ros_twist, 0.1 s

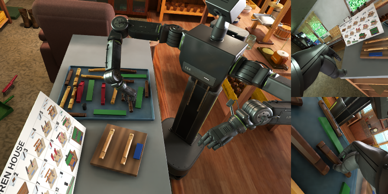R 388 -244 24, 13 16 -98, -76 65 1, 8, tips 13 24 105, 13 54 106, 5 36 63, -8 34 56, -18 33 50. L 509 220 271, 19 -21 -96, -91 32 -25, 18, tips 13 -18 104, 13 -61 105, 5 -37 62, -8 -34 56, -18 -33 50. Base. Camera 960 242 861, -57 -39 -72, -64 76 11

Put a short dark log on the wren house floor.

right_twist: {linear: {x: 0.001, y: 0.004, z: 0.007}, angular: {x: 0.00, y: 0.00, z: 0.00}}
right_gripper: {position: 0.000}
right_thumb: {thumb_x: 0.000, thumb_y: 0.010, thumb_z: 0.000}
right_index: {index_x: 0.000, index_y: -0.012, index_z: 0.000}
right_middle: {middle_x: 0.000, middle_y: 0.000, middle_z: -0.010}
right_ring: {ring_x: 0.000, ring_y: 0.000, ring_z: 0.000}
right_little: {little_x: 0.000, little_y: 0.000, little_z: 0.000}
left_twist: {linear: {x: 0.000, y: 0.000, z: 0.000}, angular: {x: 0.00, y: 0.00, z: 0.00}}
left_gripper: {position: 0.018}
left_thumb: {thumb_x: 0.000, thumb_y: 0.000, thumb_z: 0.000}
left_index: {index_x: 0.000, index_y: 0.000, index_z: 0.000}
left_middle: {middle_x: 0.000, middle_y: 0.000, middle_z: 0.000}
left_ring: {ring_x: 0.000, ring_y: 0.000, ring_z: 0.000}
left_little: {little_x: 0.000, little_y: 0.000, little_z: 0.000}
cmd_vel: {linear: {x: 0.000, y: 0.000}, angular: {z: 0.00}}
